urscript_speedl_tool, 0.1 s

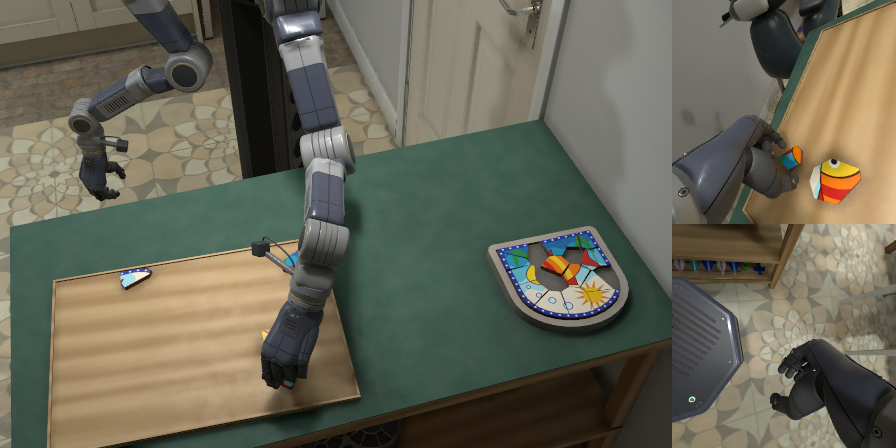R -583 1440 1470, 27 83 49, -40 56 -72, 32, tips 15 23 124, 21 70 125, 4 70 125, -12 70 122, -28 73 109. L -101 1130 717, 0 100 0, 49 0 87, 25, tips 15 -19 124, 15 -75 125, 6 -44 74, -10 -40 66, -21 -39 59. Base. Camera 1984, -1 74 68, 100 2 0

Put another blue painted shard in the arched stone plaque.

speedl(in_tool([0.000, 0.000, 0.000, 0.00, 0.00, 0.00]), a=5) # right
rq_move(171) # right
set_thumb([0.000, 0.000, 0.000]) # right
set_index([0.000, 0.000, 0.000]) # right
set_middle([0.000, 0.000, 0.000]) # right
set_ring([0.000, 0.000, 0.000]) # right
set_little([0.000, 0.000, 0.000]) # right
speedl(in_tool([-0.004, 0.001, 0.030, 0.00, 0.00, 0.00]), a=5) # left
rq_move(191) # left
set_thumb([-0.001, -0.012, 0.000]) # left
set_index([0.001, 0.020, 0.000]) # left
set_middle([0.000, 0.000, 0.000]) # left
set_ring([0.000, 0.000, 0.000]) # left
set_little([0.000, 0.000, 0.000]) # left
set_base([0.000, 0.000, 0.00])
